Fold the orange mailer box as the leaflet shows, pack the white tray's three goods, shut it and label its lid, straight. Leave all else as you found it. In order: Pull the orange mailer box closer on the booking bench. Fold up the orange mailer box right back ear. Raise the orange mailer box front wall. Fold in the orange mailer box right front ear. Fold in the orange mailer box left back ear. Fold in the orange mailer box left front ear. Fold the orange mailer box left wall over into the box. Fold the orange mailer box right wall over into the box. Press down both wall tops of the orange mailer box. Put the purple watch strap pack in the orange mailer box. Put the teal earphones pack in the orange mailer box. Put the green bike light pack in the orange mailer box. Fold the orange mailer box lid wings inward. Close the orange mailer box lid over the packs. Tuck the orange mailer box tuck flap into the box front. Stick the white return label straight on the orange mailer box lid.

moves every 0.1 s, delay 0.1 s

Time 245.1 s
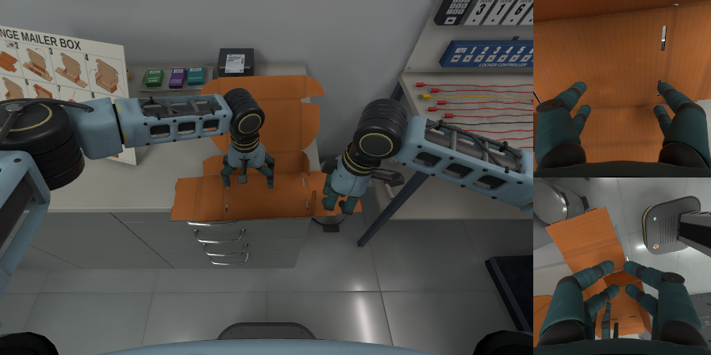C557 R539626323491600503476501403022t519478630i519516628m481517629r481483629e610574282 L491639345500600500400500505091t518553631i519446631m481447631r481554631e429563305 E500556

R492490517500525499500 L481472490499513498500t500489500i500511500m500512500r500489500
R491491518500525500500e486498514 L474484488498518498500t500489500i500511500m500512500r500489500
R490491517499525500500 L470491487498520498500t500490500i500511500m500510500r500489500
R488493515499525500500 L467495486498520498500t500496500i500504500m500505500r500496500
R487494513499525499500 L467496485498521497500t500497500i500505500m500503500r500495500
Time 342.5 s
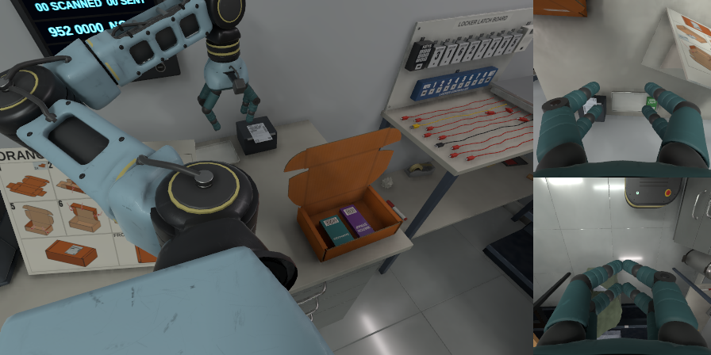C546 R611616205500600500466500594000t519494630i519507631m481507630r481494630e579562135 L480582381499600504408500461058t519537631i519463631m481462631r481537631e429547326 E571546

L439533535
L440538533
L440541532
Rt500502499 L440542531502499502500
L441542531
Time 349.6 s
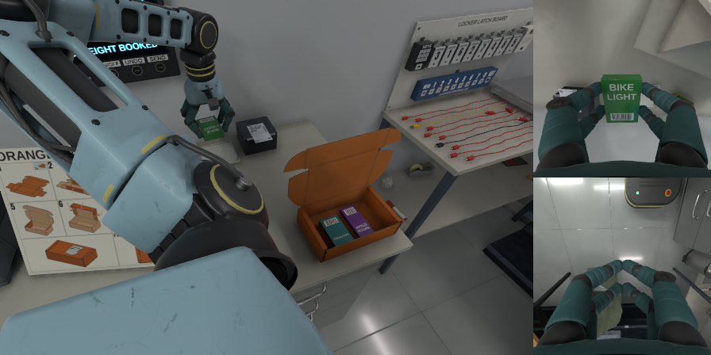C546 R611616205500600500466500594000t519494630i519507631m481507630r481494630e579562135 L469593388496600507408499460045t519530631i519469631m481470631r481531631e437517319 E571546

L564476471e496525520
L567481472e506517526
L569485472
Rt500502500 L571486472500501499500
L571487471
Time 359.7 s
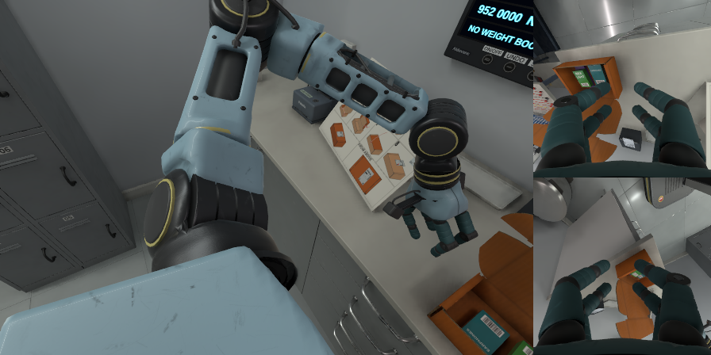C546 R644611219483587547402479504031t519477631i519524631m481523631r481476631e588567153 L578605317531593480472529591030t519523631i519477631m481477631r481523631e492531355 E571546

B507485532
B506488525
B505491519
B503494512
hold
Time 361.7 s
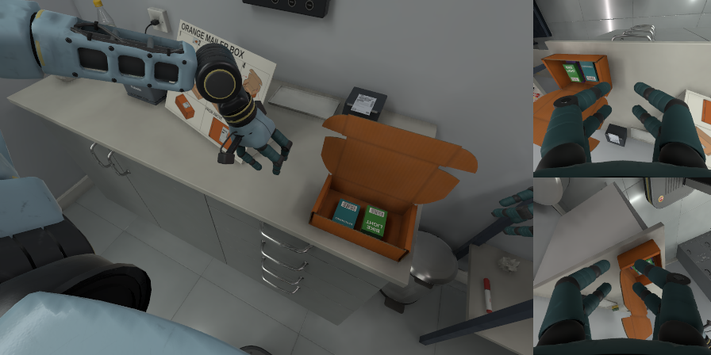C552 R611609326455587521429479432031t519477631i519524631m481523631r481476631e620565240 L495603347536593508415529543030t519523631i519477631m481477631r481523631e408529311 E525552

E417510
hold
hold
hold
hold
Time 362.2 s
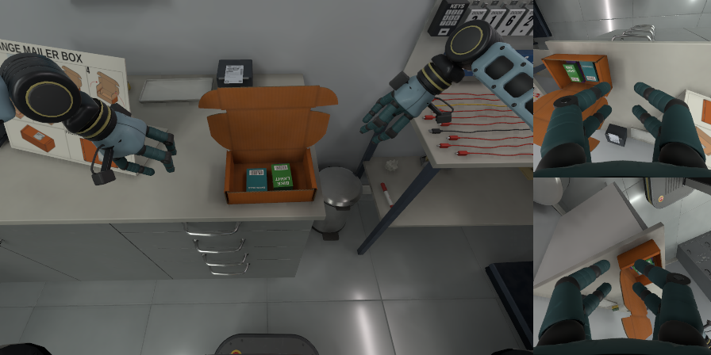C555 R563608364450587500464479409031t519477631i519524631m481523631r481476631e607564289 L449602334529593523404529504030t519523631i519477631m481477631r481523631e385528266 E500555

hold
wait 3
L496498500
L487496504502498501500
L474493508503497501500e495502489
L460491513505495501500e492504483
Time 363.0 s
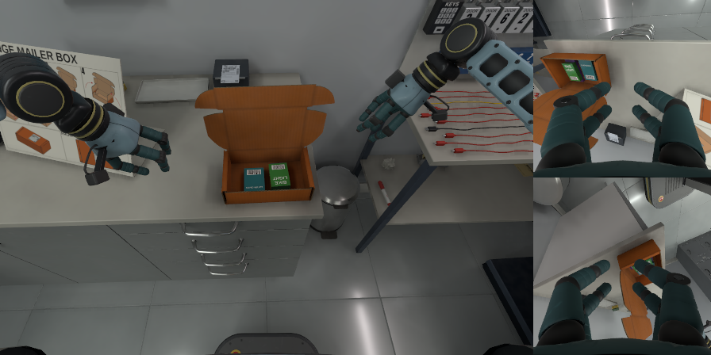C555 R562608364450587499465479409031t519477631i519524631m481523631r481476631e607564290 L446602334529593524404529503030t519523631i519477631m481477631r481523631e384528264 E500555

L447489515505493501500e489508477
L436488515506492501500e487513472
L428490513506492500500e486520470
L425494509506493499500e485528467
L427501505506495497500e487536472
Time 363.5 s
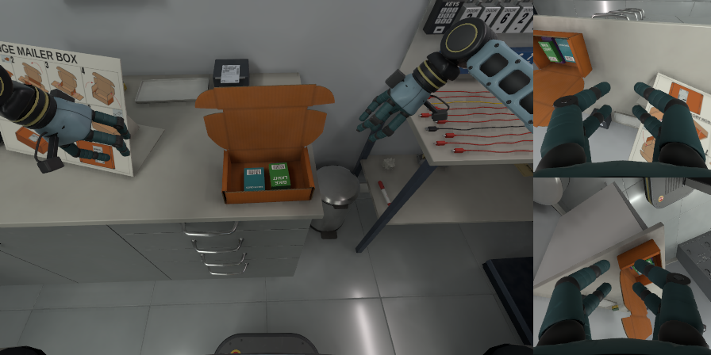C555 R562608364450587499465479409031t519477631i519524631m481523631r481476631e607564290 L424598341526591533404529496030t519523631i519477631m481477631r481523631e379533254 E500555

L436511502505498495500e489543475
L450521502504502492500e492550485
L469529504504508491500e497554497
L491535507503514490500e502557508
L515537513504520490500e508558522
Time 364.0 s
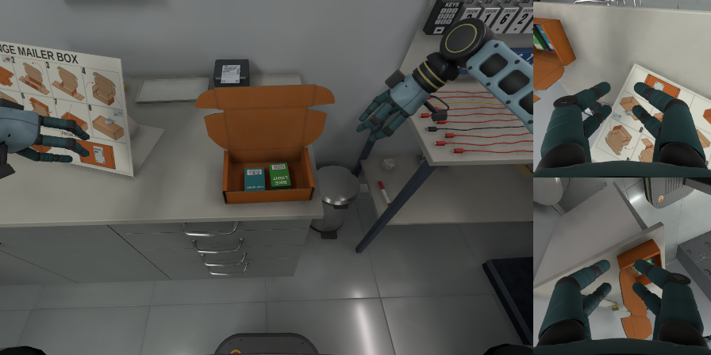C555 R562608364450587499465479409031t519477631i519524631m481523631r481476631e607564290 L402603343535585538408538499030t519523631i519477631m481477631r481523631e376550246 E500555

L537535520505526492500e514555536
L555529527506531494500e520546548
L566520530507535497500e525534557
L573510531509538500500e529521562
L573500530510538503500e531507563
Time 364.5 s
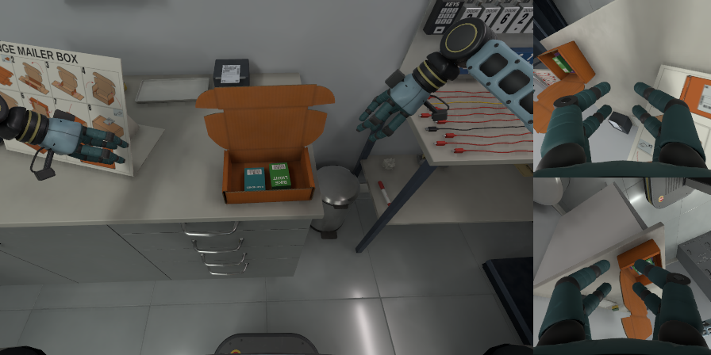C555 R562608364450587499465479409031t519477631i519524631m481523631r481476631e607564290 L418616352556579526419546535030t519523631i519477631m481477631r481523631e381570258 E500555

L569492527510538506500e533496560
L561486523510535508500e533489556
L552483520510532510500e531482548
L542482516510528511500e528479541
L532482513509524510500e525478534
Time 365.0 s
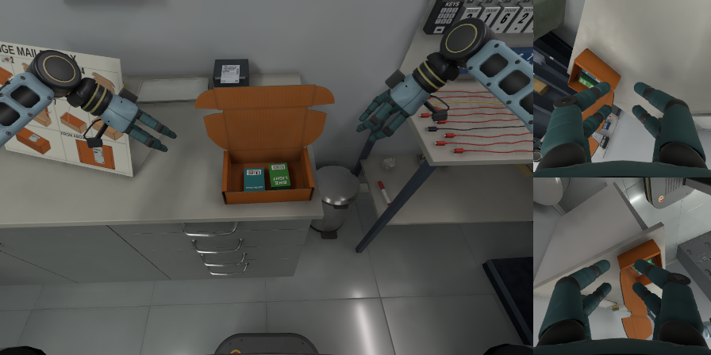C555 R562608364450587499465479409031t519477631i519524631m481523631r481476631e607564289 L443613361558581508443534575030t519523631i519477631m481477631r481523631e392570280 E500555

L523484510507519509500e521481525
L515487507505513507500e517485520
L509491504504508505500e511489513
L505495502502504502500e507495507
L502498500
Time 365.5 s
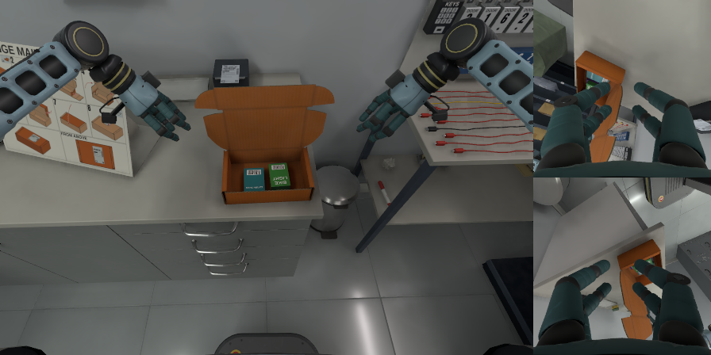C555 R562608364450587499465479409031t519477631i519524631m481523631r481476631e607564289 L451608365550587503458522588030t519523631i519477631m481477631r481523631e399562290 E500555

hold
hold
R493499500506497503500 L500499496506503497500
R486500502511494507500 L499499495512507494500
R480500504516491510500 L499500493516510492500
R477500505517491511500 L501500495517511491500
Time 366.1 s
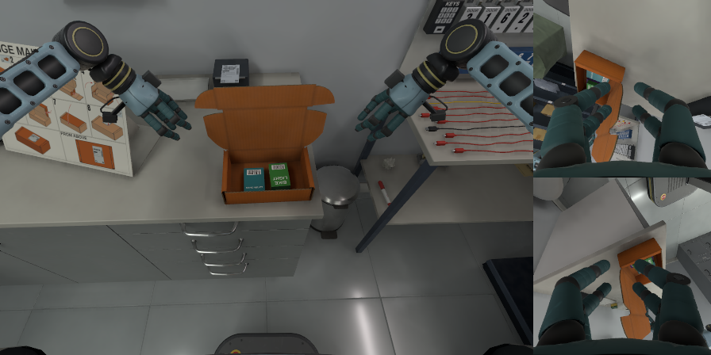C555 R560608364448585502467482407031t519477631i519524631m481523631r481476631e607565288 L451608365552585505461518590030t519523631i519477631m481477631r481523631e398563289 E500555

R470500511515492510500 L509500501515509492500
R464500516511494507500 L518500509512507493500
R459500517 L530500513
R456500515 L538500514504502497500
R456499509502500501500 L542500510502501499500
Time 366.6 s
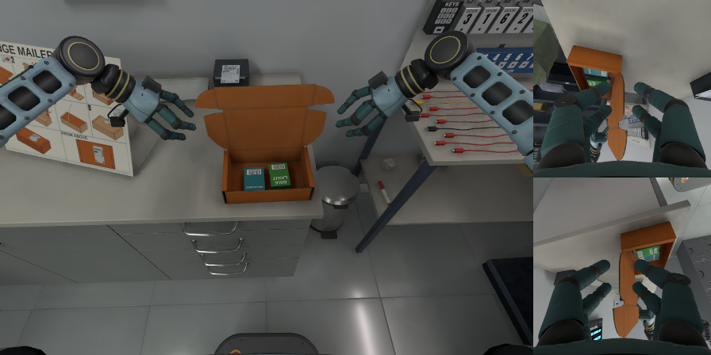C555 R549608370438578510478496402031t519477631i519524631m481523631r481476631e604569290 L456608367561578514473504596030t519523631i519477631m481477631r481523631e396566287 E500555

R458499504e480499514 L541499506e520500517
R470499500 L530499502
L518498500
L507499499
Rt500505500i500494500m500494500r500505500 Lt500495500i500505500m500505500r500495500
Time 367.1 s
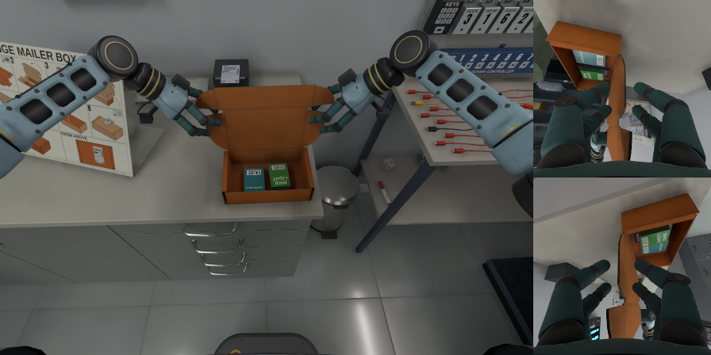C555 R534608372437577511479497402031t519477631i519524631m481523631r481476631e598569295 L469608369562577514474503597030t519523631i519477631m481477631r481523631e403567292 E500555

R499499499
Rt500505500i500494500m500494500 Lt500495500i500505500m500505500r500495500
Rt500505500i500494500m500494500r500504500 Lt500495500i500505500m500505500r500495500
Rt500505500i500494500m500494500r500504500 Lt500495500i500505500m500505500r500495500
Rt500505500i500494500m500494500r500504500 Lt500495500i500505500m500505500r500495500
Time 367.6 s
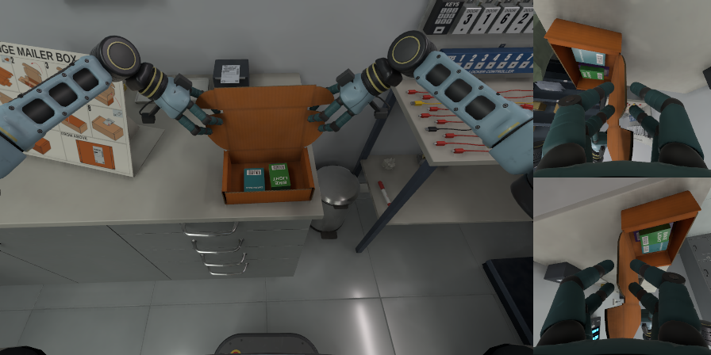C555 R534608372437577512479497402018t519483631i519517631m481516631r481481631e598569295 L470608369562577514474503597019t519517631i519482631m481482631r481517631e403567292 E500555

Rt500505500i500494500m500494500r500504500 Lt500495500i500505500m500505500r500495500
Rt500505500i500494500m500494500r500504500 Lt500495500i500505500m500505500r500495500
Rt500505500i500494500m500494500r500504500 Lt500495500i500505500m500505500r500495500
Rt500500499i500494499m500499499r500504500 Lt500499500i500505500m500501500r500495500
Rr500504500 Lt500501500i500505500m500499500r500495500
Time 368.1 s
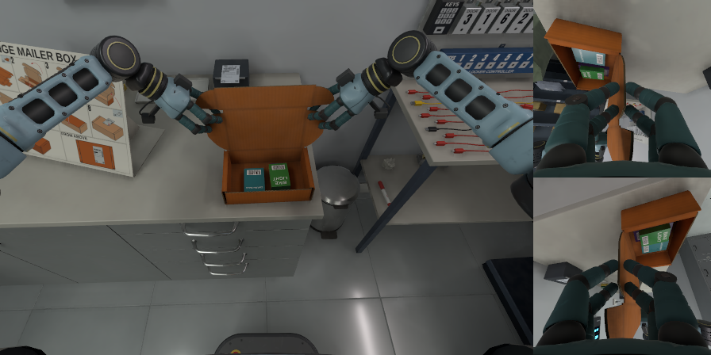C555 R534608372437577512479497402003t519489631i519509632m481510632r481487631e598569295 L470608369562577514474503597005t519510631i519490631m481489631r481510631e403567292 E500555

Rt500499500r500504500 Lt500499499i500503500m500502499r500497500
Ri500498500r500504500 Lt500490496i500511495m500514494r500490495
Ri500499500r500504500 Lt500482491i500520487m500525487r500480487
Rr500504500 Lt500478488i500528481m500531481r500473481
Rt500508496i500489494m500489495r500510495 Lt500480489
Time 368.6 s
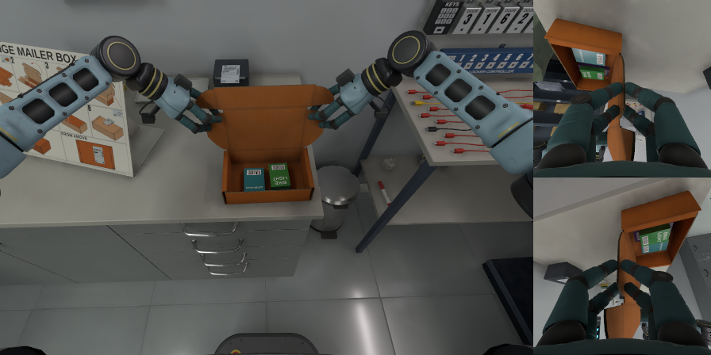C555 R534608372437577512479497402001t519488632i519506631m481510631r481492631e598569295 L470608369562577514474503597000t519508631i519494630m481491631r481505630e403567292 E500555

Rt500516492i500478487m500478488r500520488
Rt500521489i500470479m500470481r500528481
Rt500519490
Rm500472482
hold
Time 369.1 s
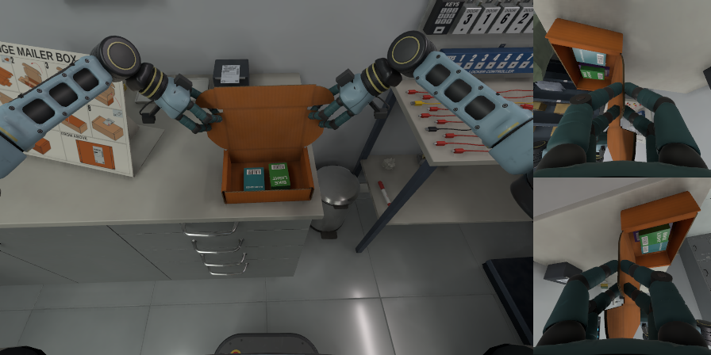C555 R534608372437577512479497402000t518491630i519504630m481507630r481494630e598569295 L470608369562577514475503597000t519507630i519495630m481492630r481505630e403567292 E500555

hold
R500499496500507500500 L500499496500492500500
R500499493500514500500 L501499493500485501500
R499499490500521499500 L502499490501478501500
R499498489501523499500 L503498489501476501500
R498498488501524499500 L503498488501475500500
R497499489501524500500 L503499489501475500500
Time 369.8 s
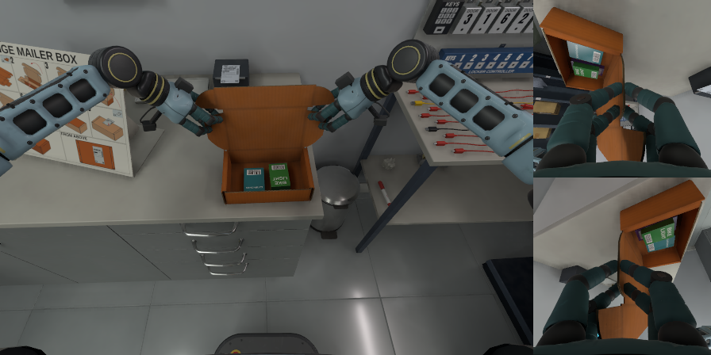C555 R534608371441578522462498408000t518490630i519503630m481508630r481495630e603569291 L470608368557578526457502590000t519508630i519495630m481492630r481505630e398566288 E500555

R496499489501524500500 L504499489501475500500
R496500489502524501500 L505499489502475499500
R495500488503524501500 L506500488503475499500e495496496
R495499488504524501500 L507500488504475499500
R494500487504524501500e504500496 L508500487504475499500
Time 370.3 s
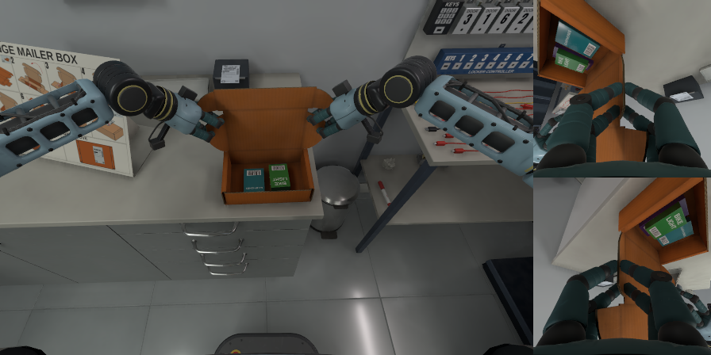C555 R532608367452577541435500424000t518490630i519503630m481508630r481495630e609569286 L471608365545577545430500571000t519508630i519495630m481491631r481505630e394565284 E500555

R493500487505524501500e502500498 L508500487505475499500
R493501488506524502500e499505499 L508501488506475499500
R492501488506524502500 L509501488507475498500
R492502488507524503500 L510502488507475498500
R491502488507524503500 L510502489508475497500t500481490r500475483
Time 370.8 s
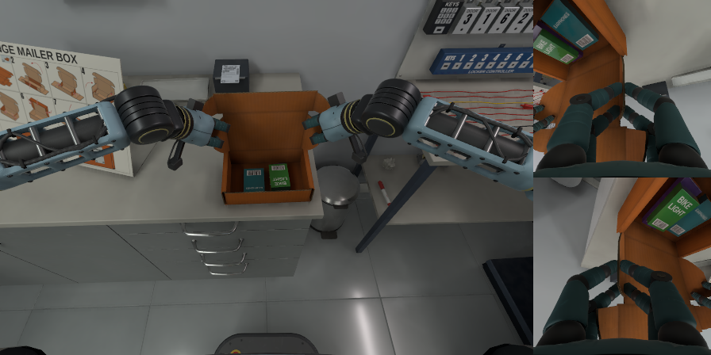C555 R531609364467573560414503449000t518490630i519503630m481507630r481494630e610570285 L474609361528573562410496544000t519508630i519495630m481492630r481505630e394566284 E500555

R491503488508523504500 L511503489508475497500
R491503488509523504500 L511503489509476497500
R491504487510522505500 L511504489510477496500
R491505487510522505500 L510505488511477496500
R491506487511521506500 L510506488512478495500
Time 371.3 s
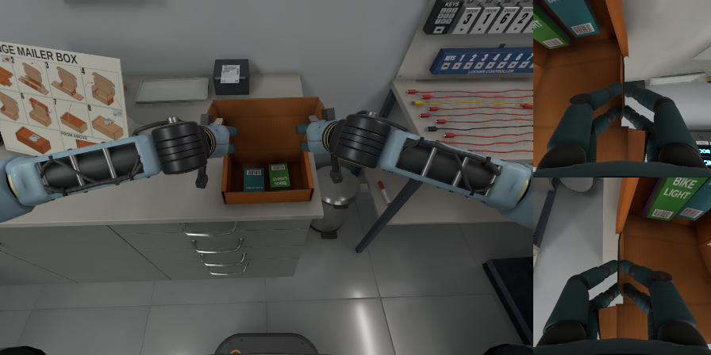C555 R529610360485565574402503478000t518490630i519503630m481507630r481494630e606576286 L477610357508565575401497513000t519508630i519495630m481493630r481506630e401573288 E500555

R491507487512520506500 L510507487513479495500
R491508487513519506500 L510508487514480495500
R492508487514517506500 L509508488514482496500
R494506490511512504500m500474484r500528481 L507506490511487497500m500526483
R496504493506506502500t500514493i500478486m500480488r500522486 L505504493506494499500t500486493i500521487m500520488r500479488e511506503
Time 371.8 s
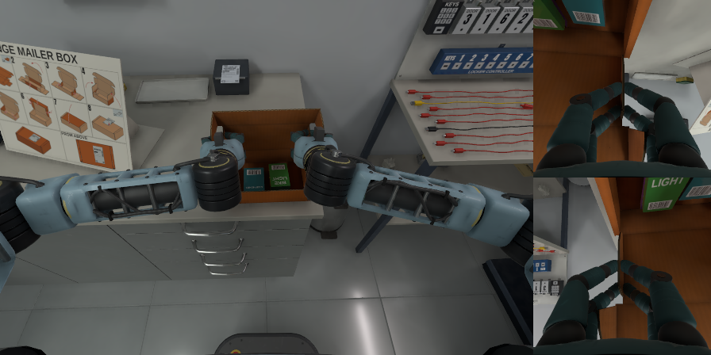C555 R526612356502552585400496505000t518491630i519503630m481507630r481494630e598585287 L479612353489552585401504484000t519507630i519495630m481493630r481506630e411582291 E500555

R499502498500496498500t500505498i500492496m500493497r500508496 L501502498501504502500t500495498i500508497m500507497r500492497
R502501502496488495500t500499500i500501500m500501500r500499500 L497501502496513505500t500501500i500499500m500499500r500501500
R505499504494481492500t500497500i500503500m500504500r500498500 L494499503493519507500t500503500i500497500m500496500r500503500
R508497503493478492500t500495500i500505500m500506500r500496500e528475493 L492497502492522508500t500505500i500495500m500494500r500504500
R509495502493477492500t500482500i500523500m500518501r500482500e530472491 L490495501491523507500t500517500i500481500m500482500r500517499
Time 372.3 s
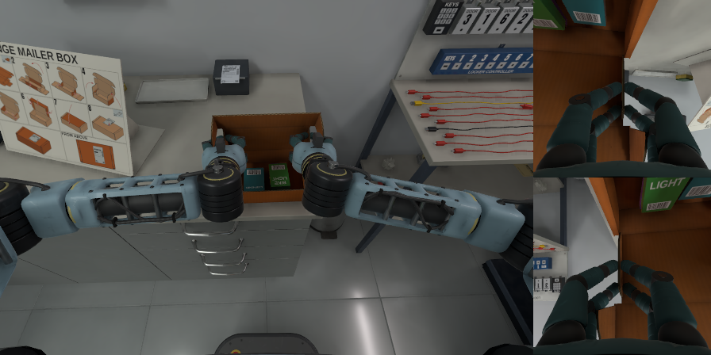C555 R526613355499550587400497500001t518488630i519505631m481508630r481490631e600585286 L479613353492550586401503489001t519510631i519493631m481492630r481510631e409581291 E500555

R511493499493477492500t500480500i500521500m500517501r500479499 L489493498492523507500t500521500i500481500m500483501r500520499
R512490496493476493500t500482499i500516500r500484499 L488490495492523506500t500519499r500518499
R514489493493476493500t500497500r500494499 L486489492493524506500t500506500i500493500r500508500
R517486490494476494500t500504500m500503500r500501500 L484486489494524505500t500498500r500500501
R520485489495476495500t500506501 L481485487494524505500t500495501
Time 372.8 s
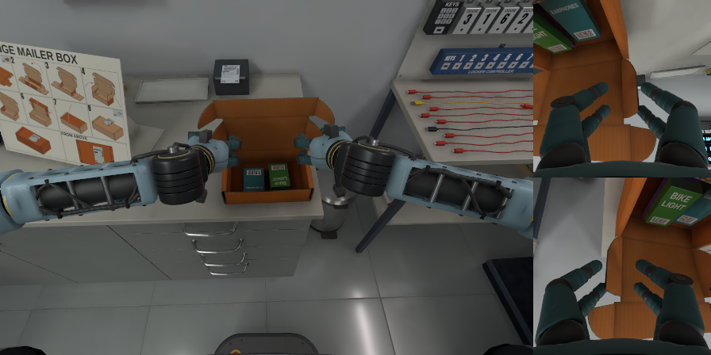C555 R530611355479559578405506469043t518466630i519526631m481526631r481471630e611574281 L476611352512559580402493520043t519532630i519474631m481474631r481530630e396572284 E500555

R521485490494480498500 L479486488493520502500m500499500r500497500
R521488493491484501500 L479488490491515498500
R519492497487492505500t500501500 L481492494487508493500t500499500
R518495501483497509500 L483495498484503489500
R516498503480501511500 L484498501482499487500
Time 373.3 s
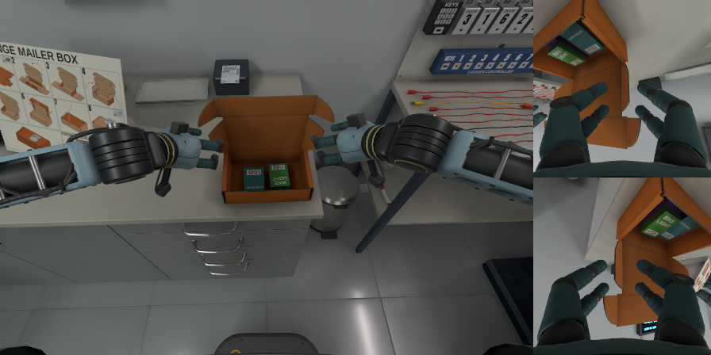C555 R537606352462567564416504446038t518472631i519527631m481527631r481473631e621564273 L469606348530567567411496545038t519527631i519473631m481473631r481527631e385562274 E500555

R516499504479503512500 L484499502480497486500
R515500503478504512500 L484500502480496485500
R515499503478504513500 L484500502479496485500
R515500503478504513500 L484500502480496485500
R515500504478504513500 L484500502479496485500
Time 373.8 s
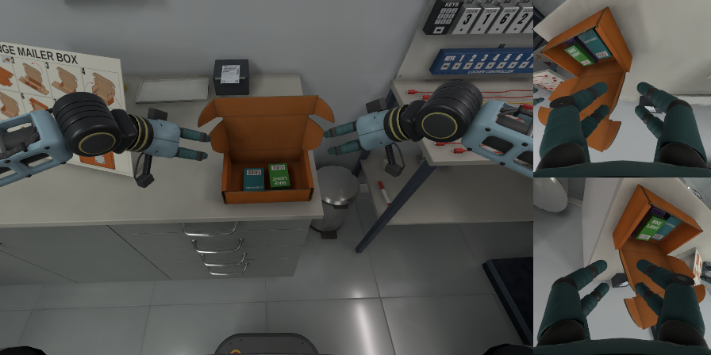C555 R544606353453576545416477451038t518473631i519527631m481527631r481473631e622561272 L462606349542576550411523540038t519527631i519473631m481473631r481527631e383559270 E500555

R514501504478504512500 L484500503480496485500
R515501504478504512500 L485501503479496485500
R514501504478504512500 L486501503480496486500
R513501504478504512500 L487501503480496486500
R511501506478505512500 L488501505480495486500
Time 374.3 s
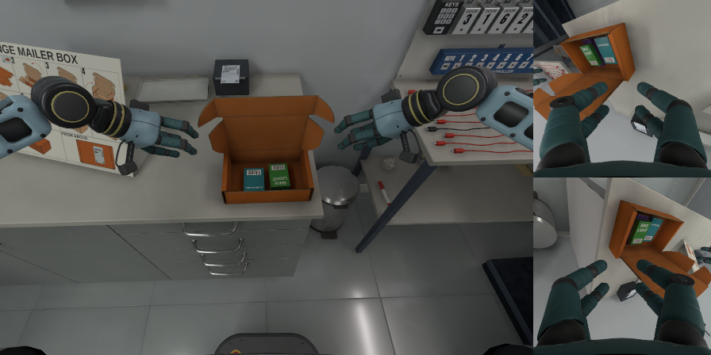C555 R549607354442578525420450467038t518473631i519527631m481527631r481473631e620562274 L457607350555577531417550524038t519527631i519473631m481473631r481527631e383559269 E500555

R509502507478505512500 L490502506480495486500e508503514
R506503511479507511500e485504519 L493503510480493486500
R502504513479509510500 L496503513480491487500
R499504517480511509500 L499504517480489488500
R495505519480511509500 L502505519480489489500
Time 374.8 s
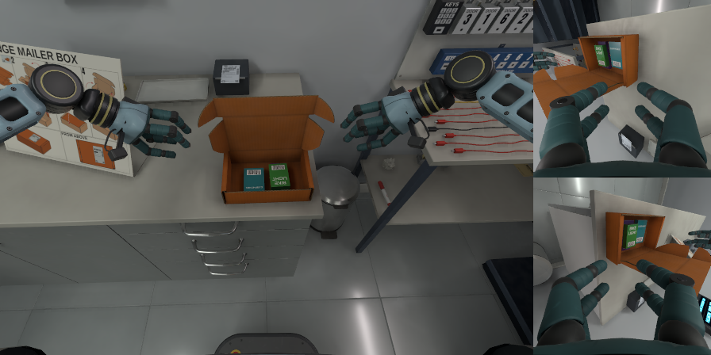C555 R552608358431572507428432491038t518473631i519527631m481527631r481473631e615564281 L453608353568572515427568502038t519527631i519473631m481473631r481527631e385561274 E500555

R493506520480511509500 L504506520481488490500
R492506520479512508500 L505506521481488490500
R492506520479512508500 L505506521481488490500
R492506520479512508500 L506506521481488489500
R492506521480512508500 L506506521481488489500
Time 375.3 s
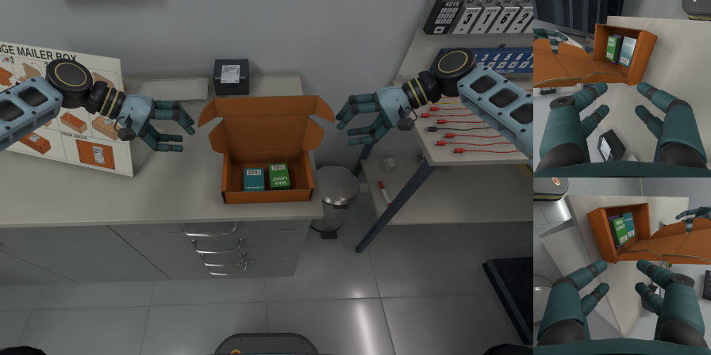C555 R550610365423564499437425522038t518473631i519527631m481527631r481473631e605567290 L454610360576565508440574472038t519527631i519473631m481473631r481527631e392565282 E500555

R492506519481511508500 L506506520482489490500
R494504513486508506500 L504504514486492493500
R496502506492505503500 L503502507492495496500
hold
hold
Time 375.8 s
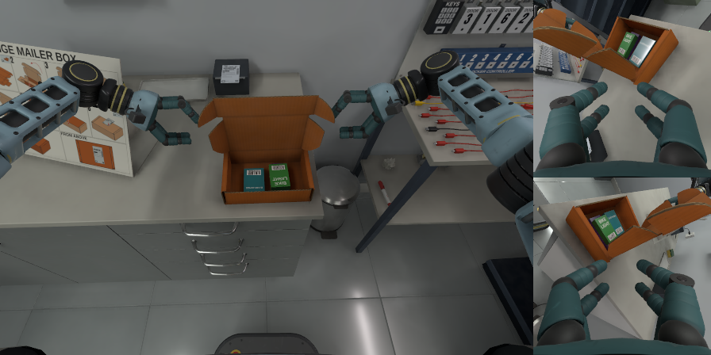C555 R547612372417556495448428546038t518473631i519527631m481527631r481473631e591569298 L457612367582556504453572448038t519527631i519473631m481473631r481527631e401568289 E500555

hold
hold
R488499500500501500500 L512500505
R475499501 L525500509500501500500
R464499500 L536499508
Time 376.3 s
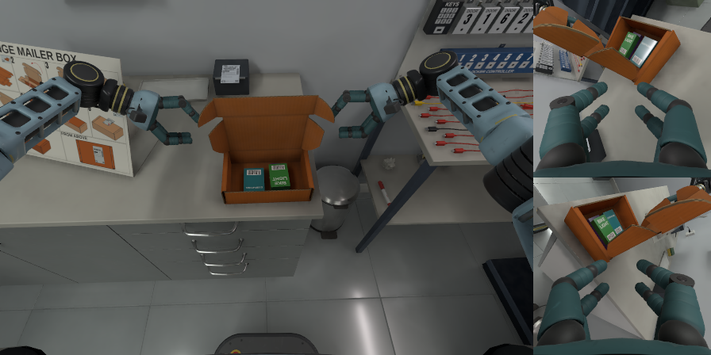C555 R547612373417556496449428547038t518473631i519527631m481527631r481473631e590569299 L457612368583556505454572448038t519527631i519473631m481473631r481527631e402568290 E500555

R461499497 L540499503e517499512
R465499491 L536500496
R471500485e510504494 L530500489
R477501482e514502492 L525501485
R480502481 L521502483
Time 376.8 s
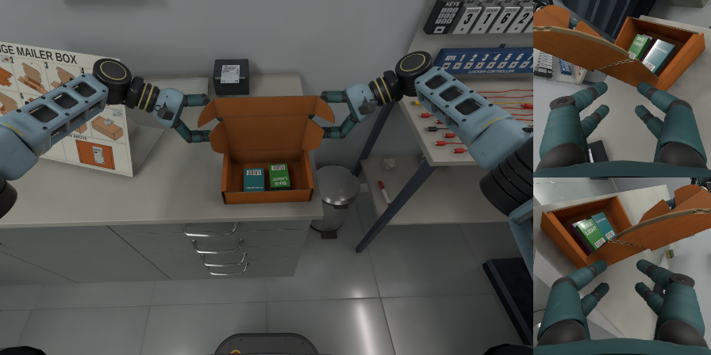C555 R533612372417556496449428548038t518473631i519527631m481527631r481473631e591570298 L471612369583556504454572448038t519527631i519473631m481473631r481527631e406568293 E500555

R483502481 L519502484
R485504481 L517504483
R488507476 L513507478
R492511471 L510511472
R496516468 L507516468
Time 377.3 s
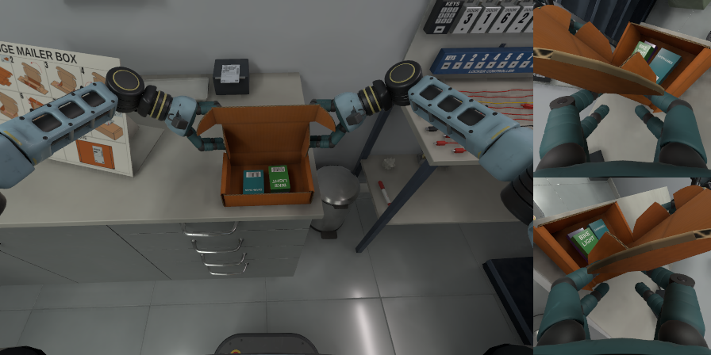C555 R527614365417556496449428548039t518472631i519527631m481527631r481473631e597571295 L478613363583556504454572448038t519528631i519473631m481473631r481527631e403569291 E500555

R498519467t500499500i500502500m500502500r500498500 L505519467t500501500i500498500m500498500r500502500
R499521471502499498500 L503521471501501503500t500502500e489502489
R500520476503498494500 L501520476503502506500
R502516482505496488500t501499500 L500517482504504512500
R504512486507495483500 L498512486505506517500
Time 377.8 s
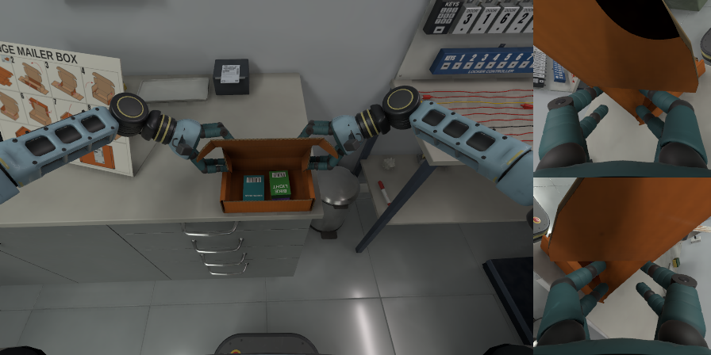C555 R526621354419558496447429546042t518471631i519530631m481528631r481471631e604574288 L480621353581558504452571449043t519529631i519470631m481472631r481529631e397571286 E500555

R504508490508494480500 L497508490506507521500
R504505493508493478500e498480509 L496505492506507523500
R505504494507493477500 L496504494505507524500
R505503495506493476500t499500500i500497500 L496503494505507524500t500499500i500503500
R504503496506492477500 L496503496504507524500i500504500
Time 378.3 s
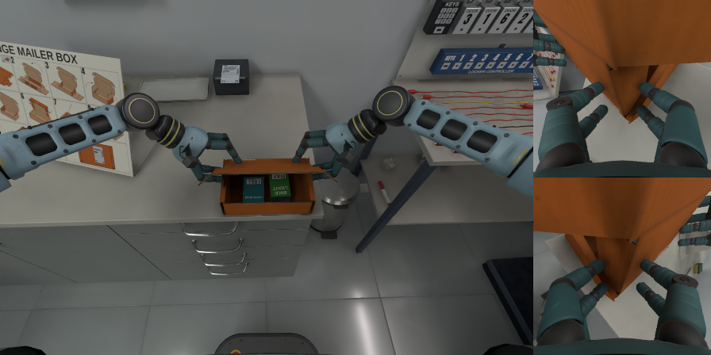C555 R528625350436577497427441535045t519470631i519531631m481529631r481471631e605569289 L478625349564577503431559459046t519530631i519468631m481471631r481529631e397565288 E500555

R503503497506492477500i500496500 L497503496504508524500i500505500
R502503497506491477500i500495500 L498503497504509524500e519481518
R502503497506491477500i500495500 L499503497503509523500i500506500
R501503497505490477500i500495500 L499503498503510523500
R500504497504490477500i500495500e475486518 L499505498502510523500i500506499
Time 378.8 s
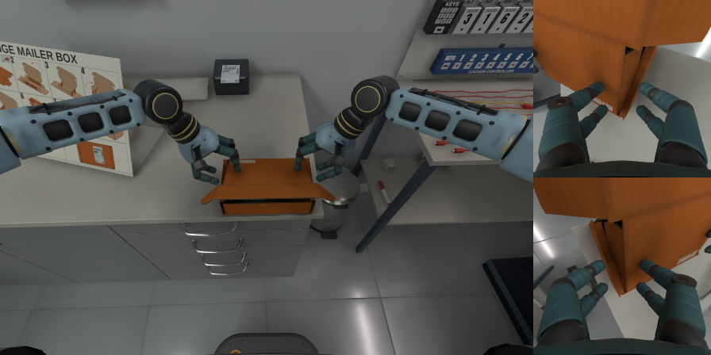C555 R529627349463593498409464522044t518470631i519530631m481529631r481471631e601562294 L477627347537593501412536470044t519529631i519469631m481471631r481529631e403558294 E500555

R500507498503491479500 L500507498502509521500
R499510498503492483500 L500510498502508517500
R499513498502493489500 L501513498501507511500
R500514497502494494500 L501514497501506506500i500502500
R500511497 L500511498
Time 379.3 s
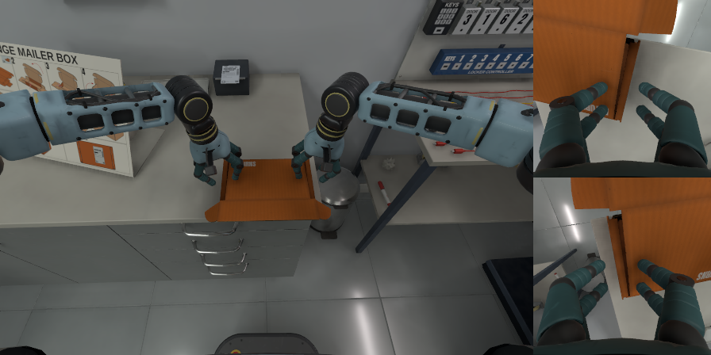C555 R530630349487599499401487510041t518470631i519528631m481529631r481471631e593559300 L476631347513599501403513482040t519529631i519473631m481471631r481529631e412555299 E500555

R500507498 Li500501500
Ri500499499 Li500499500
L500503498i500498500
hold
Rm500501501 Li500498501m500499501
